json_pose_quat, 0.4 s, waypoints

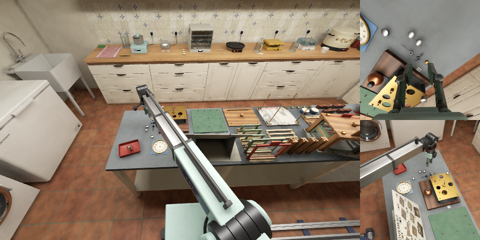R 812 390 130, 0 0 -100, 71 70 0, 37. Base. Head -2 48. Camera 34 167 900, 67 -3 -74, -4 -100 0
{"arm": {"position": [0.812, 0.390, 0.130], "rotation": [0.000, -0.386, -0.923, 0.001], "gripper": 0.037}, "base": [0.000, 0.000, 0.000], "head": [-0.043, 0.831]}

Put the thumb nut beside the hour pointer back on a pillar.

{"arm": {"position": [0.782, 0.417, 0.065], "rotation": [0.003, -0.025, -1.000, 0.002]}}
